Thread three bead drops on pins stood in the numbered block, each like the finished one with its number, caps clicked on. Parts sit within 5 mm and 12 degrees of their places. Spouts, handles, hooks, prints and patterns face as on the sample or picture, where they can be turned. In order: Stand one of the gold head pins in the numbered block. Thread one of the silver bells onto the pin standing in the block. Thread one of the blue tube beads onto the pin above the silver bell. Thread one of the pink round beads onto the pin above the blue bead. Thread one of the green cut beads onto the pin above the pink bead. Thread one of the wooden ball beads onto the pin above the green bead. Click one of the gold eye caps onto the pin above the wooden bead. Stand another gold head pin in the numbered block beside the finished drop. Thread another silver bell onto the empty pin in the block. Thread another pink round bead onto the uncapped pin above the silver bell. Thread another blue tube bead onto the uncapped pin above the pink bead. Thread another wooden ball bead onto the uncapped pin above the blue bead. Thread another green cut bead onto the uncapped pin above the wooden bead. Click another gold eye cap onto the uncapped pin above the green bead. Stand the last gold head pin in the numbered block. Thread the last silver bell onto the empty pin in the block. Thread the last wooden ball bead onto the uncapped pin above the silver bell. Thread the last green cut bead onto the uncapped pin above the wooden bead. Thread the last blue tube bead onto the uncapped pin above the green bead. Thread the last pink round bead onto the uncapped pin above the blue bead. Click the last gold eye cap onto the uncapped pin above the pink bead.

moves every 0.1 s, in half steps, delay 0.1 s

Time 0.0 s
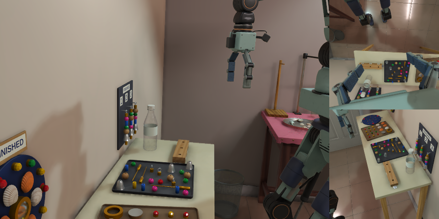C514 R560544530500600500516500401138e634429545

hold
B503502497
B510507490
B520514480
B530521470
B538526462
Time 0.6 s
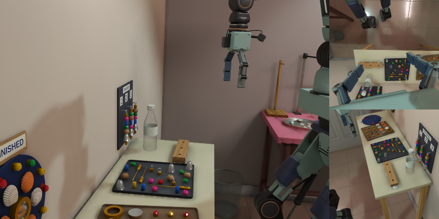C514 R554544529500600500512500401138e631429543

B544529457
B548530454
B548531453
B546530454
B542527459
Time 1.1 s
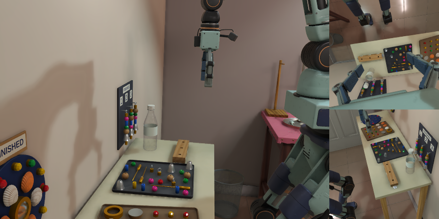C514 R527544530500600500493500400138e603429528

B536523465
B527518473
B517512482
B507505492
hold
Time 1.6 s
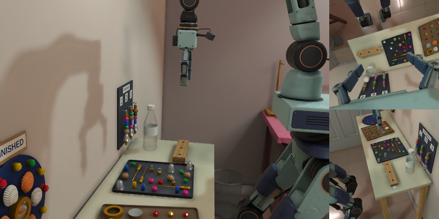C514 R514544532500600500484500401138e590429524

hold
hold
hold
R492512498500502500460
R484526493503506502460
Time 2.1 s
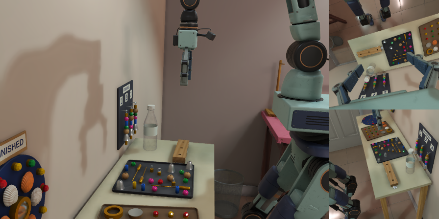C514 R514545532500600500484500401137e589430524

R474540489509514505460
R469550489511524509460
R469550489512530512460
R471546490513532513460
R471542490516532512460
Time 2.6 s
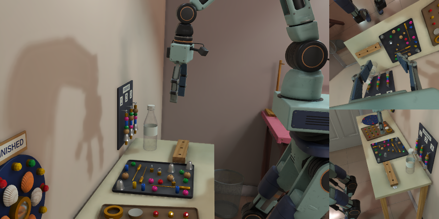C514 R507556529495599510465507407079e581432521

R471544490516532512460
R471544490516532512460
R473544491515532514473
R471544490515532514500
R473544491514532511500
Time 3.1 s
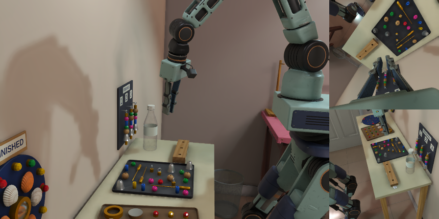C514 R498569526489595529435515425016e567440508

R471544490516532512500
R473544491516532512500
R474544489515532514500
R473544491515532514500
R474544489514532511500
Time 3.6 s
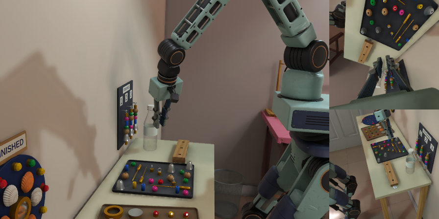C514 R491580524490589544416516448016e558451493

R474544489514532511500
R473544491516532512500
R473544491516532512500
R473546491515530514500
R473546491515530514500
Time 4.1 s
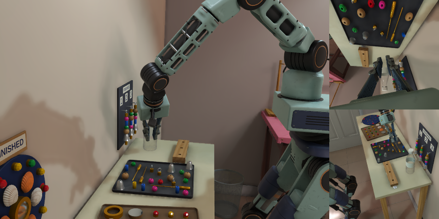C514 R483593521498580560402511481016e547475476

R474544489514532511500
R473546491514532511500
R472552493513530513500
R473554491513526510500
R477548491508516507500
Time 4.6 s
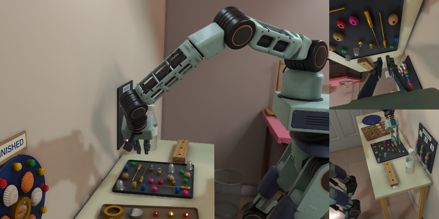C514 R476605519508572569400503508016e541497473

R485536494502506504500
R494518499
hold
R498500499
hold
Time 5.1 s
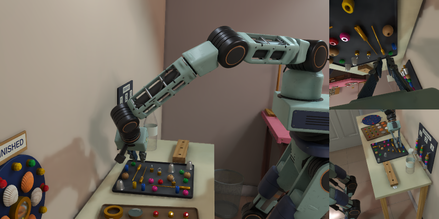C514 R474612518510571570401500514016e538510474

hold
hold
R498514499502500501500
R498530499
R500536500
R500530500
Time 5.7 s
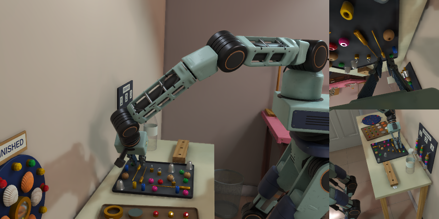C514 R473616517509570570401500513016e537514475

R500518500
hold
hold
R502500501500500500484
hold
hold
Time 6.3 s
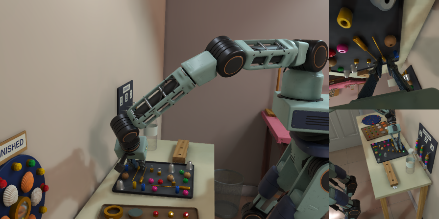C514 R473619518509570570401500513013e537516475

hold
hold
hold
hold
hold
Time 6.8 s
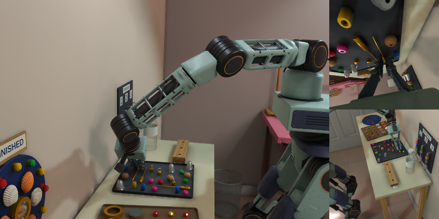C514 R473619518509570570401500513009e537516475

R500484500
R502466504498500499500
R511444516488500500500
R522436529477498500500
R528440535468498502500
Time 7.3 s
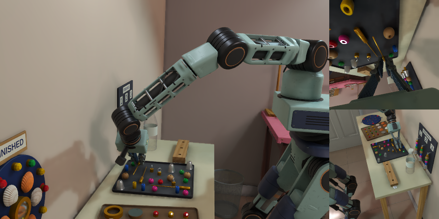C514 R475610520509574566401500513009e538499476

R530452536464500502500
R530460536462500501500
R529464538461498503500
R529468541461498503500
R531472542461498500500
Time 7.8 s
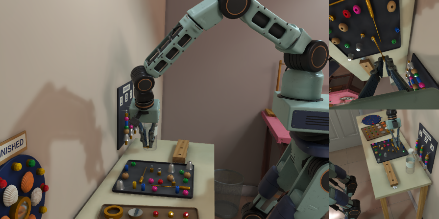C514 R482599529505591541401501511009e541474491

R532476544461498500500
R533482546461498503500
R532488547461500503500
R532494547461498503500
R534498548460498502500
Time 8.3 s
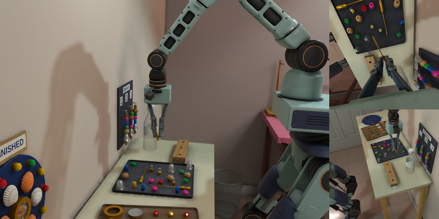C514 R492594542502600502400502508009e547457530

R536504549460498502500
R534508548461498503500
R532514547461498503500
R532516547461498503500e529544620
R532518547460498504500
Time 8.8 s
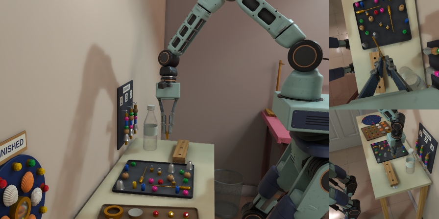C514 R502596555501594466400502505009e554463562

R533522546460498504500
R533526546461498503500
R534528548464498502500
R534530548467498501500
R529528538478500501500
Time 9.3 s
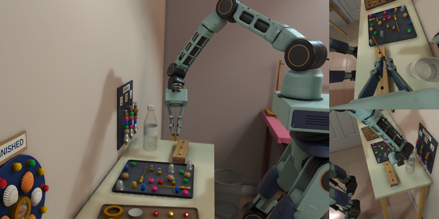C514 R510601567499578438400501502009e560479583

R520524528490500501500
R511512513
R504504505
hold
hold
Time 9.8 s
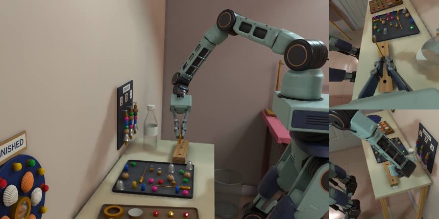C514 R515606573499571430400500502009e563489590

hold
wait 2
R503502511
R506502522
R511502537
R514504548497500501500
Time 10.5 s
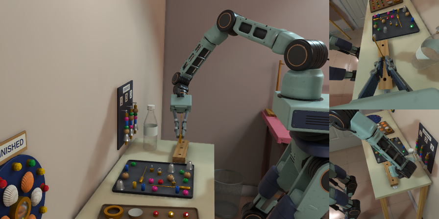C514 R516606576499571430400500502009e563491591

R514504555
R513506552
R510508541
R508514530
R504520516
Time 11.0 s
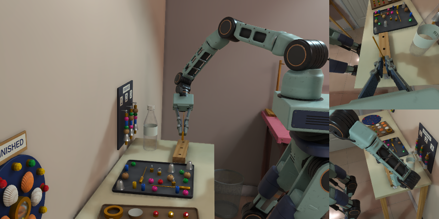C514 R519608588498570429400500502009e565497595

R501522505
R500514500
hold
hold
hold
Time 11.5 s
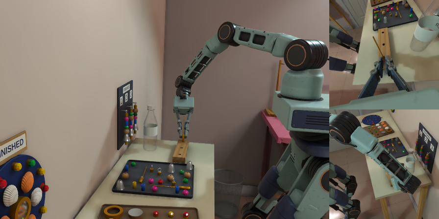C514 R520612590499570429400500502009e565501596

R498510499
R498516499
R500514500
hold
hold
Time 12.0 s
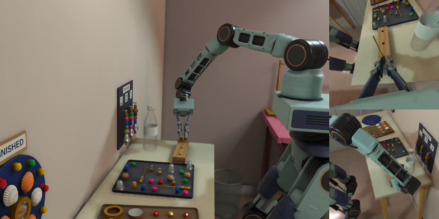C514 R520614590499570429400500502009e565503596

hold
R500500500500500500513
hold
hold
hold
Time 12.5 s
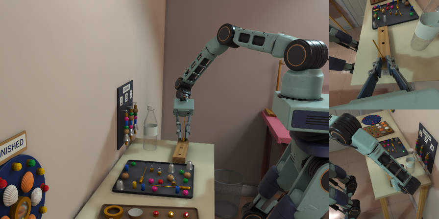C514 R520614590499570429400500502022e565503596

R500500500
hold
hold
hold
hold
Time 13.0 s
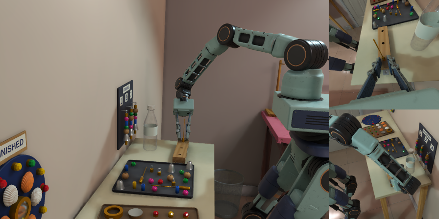C514 R520614590499570429400500502022e565503596

hold
hold
R500496516
R501492533
R504488551
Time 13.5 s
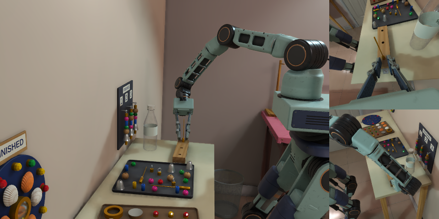C514 R520613592499571429400500502022e565503596

R512484558502500501500
R524480533505498503500
R536478498508494502509
R544478461516486505500
R551480435524480507500
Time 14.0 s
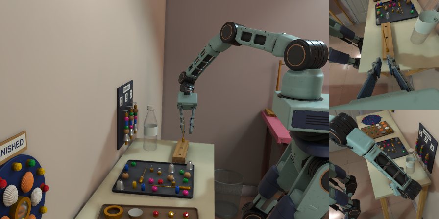C514 R526609599499574432400498499022e568500597

R551480414527478509500e515370455
R549482406528476507500e514382445
R539486402528476507500
R530488399528476507500
R517492396528476507500
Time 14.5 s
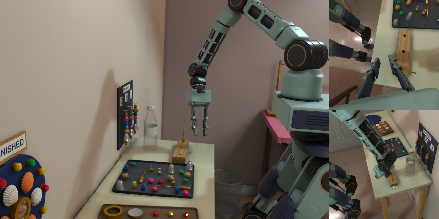C514 R538604575504589455403493477031e572468585

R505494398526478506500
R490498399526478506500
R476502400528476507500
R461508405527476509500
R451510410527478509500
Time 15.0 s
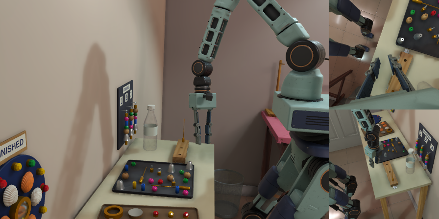C514 R535603548504598481411495454031e563453559

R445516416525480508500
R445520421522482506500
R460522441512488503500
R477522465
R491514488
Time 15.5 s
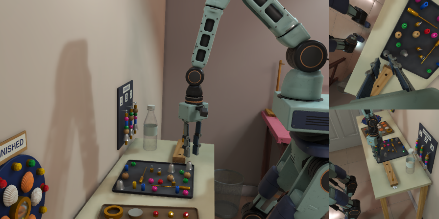C514 R522608529501600500419501441031e549454526

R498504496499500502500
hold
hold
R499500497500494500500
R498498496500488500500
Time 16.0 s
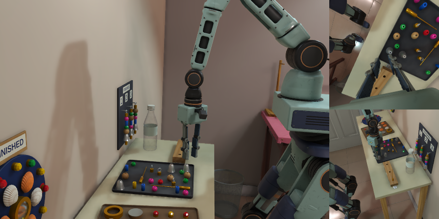C514 R521610528500600500420500440031e548456525

R499498495500480500500
R498498496500472500500
R497498493500466500500
R497498493500464500500
R497498493500462500500
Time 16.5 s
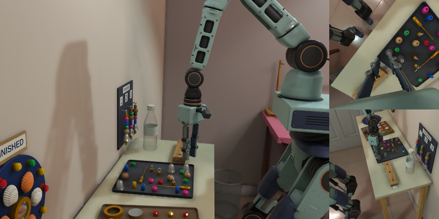C514 R520609526500600500439500421031e548455525

R497498493500464500500
R497498493500464500500
R497498493500462500500
R496498495500464500500e502500513
R496498495500464500500
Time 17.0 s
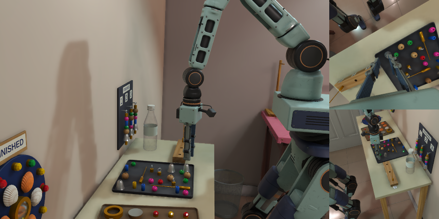C514 R520608525500600500467500406031e548455526

R497498493500464500500
R498500492500464500500
R497500493500464500500
R499500495500462500500
R499500495499462502500
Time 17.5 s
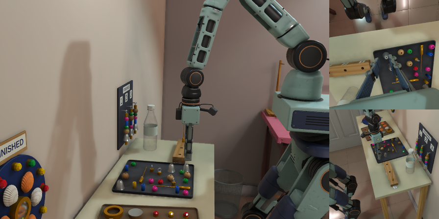C514 R519608523500600500501500400031e548455529

R497502493499464502500
R497504493500466500500
R497504493500468500500
R498506496500478500500
R498508499500488500500
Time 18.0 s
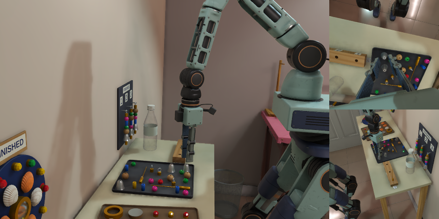C514 R518609521500600500533500405031e547456530

R498506499500494500500
hold
hold
R500516500
R498532499
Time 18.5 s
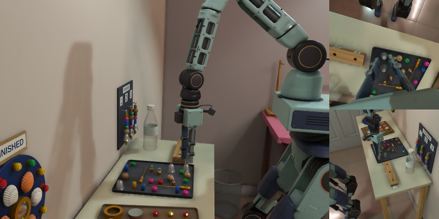C514 R518611521500600500536500407031e546458530

R498536499
R500530500
R500516500
hold
hold
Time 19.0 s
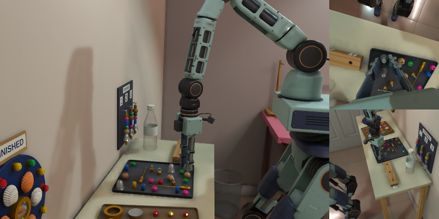C514 R518617521500600500536500407031e542463528

R500500500500500500469
R500500500
hold
hold
hold
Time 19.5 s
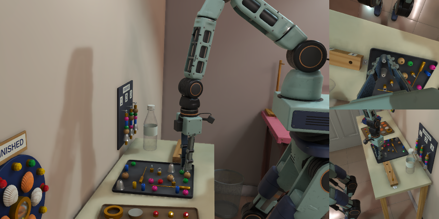C514 R518617521500600500536500407020e542463529

hold
hold
hold
R501484503
R500468507
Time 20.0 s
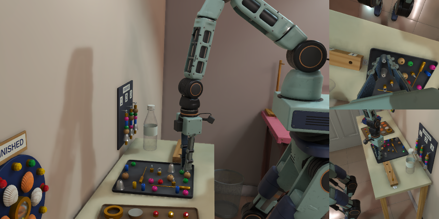C514 R518617521500600500536500407020e542463529

R499452530500506500500
R497444556500512500500
R495442579498518499500
R496446593500522500500
R494452599500524500500
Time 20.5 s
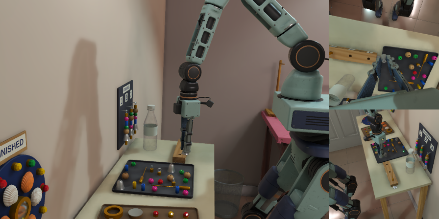C514 R517603535500600500526500404020e552454539

R493454601501526498500
R494456599501526498500
R493456601500526500500
R494458604500526500500e540492547
R493458601500526500500
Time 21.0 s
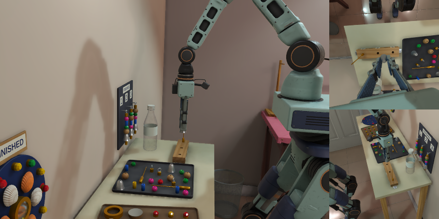C514 R516589565500600500500500400020e566448556

R494460596502524501500
R495462590502520501500
R497470568501512498500
R498482543501506498500
R498492520
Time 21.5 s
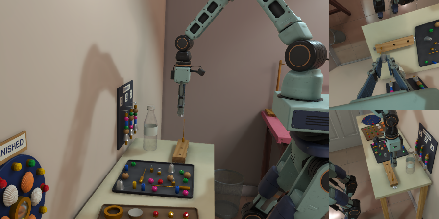C514 R515581585500600499485499401020e572448562

hold
hold
hold
R505502499
R510504499
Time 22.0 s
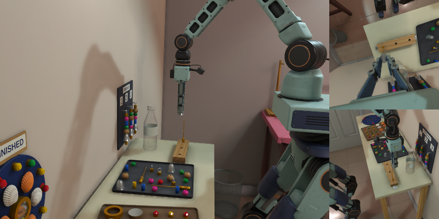C514 R515580586500600500484500401020e572448562

R515506498
R518508497
R515512498
R511514497
R505520499
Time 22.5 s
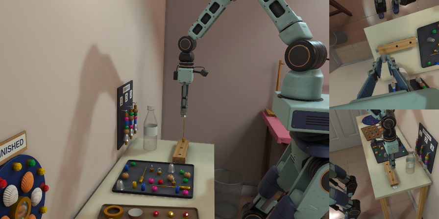C514 R519583586500600500484500401020e573447563

R500522500
R498526499
R498532499
R500540500
R502544501
